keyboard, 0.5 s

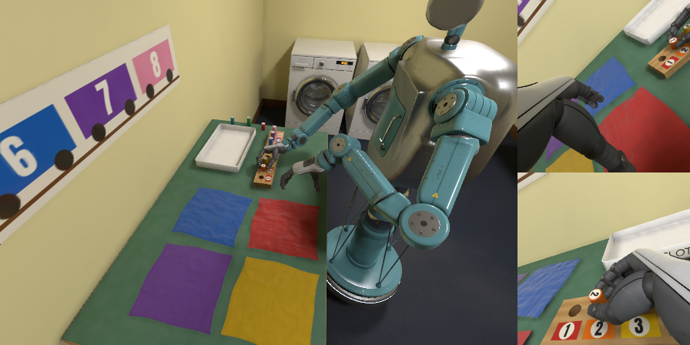R 31 767 922, -36 46 -81, -92 0 40, 21, tips 15 30 125, 21 66 125, 4 66 126. L 151 625 639, 0 100 0, 98 0 -20, 96, tips 15 12 123, 21 -106 124, 4 -106 125. Base. Camera 818, 0 66 75, 100 -1 0

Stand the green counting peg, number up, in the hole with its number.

R> z17 thumb 0 -9 0 index 0 5 0 middle 0 7 0
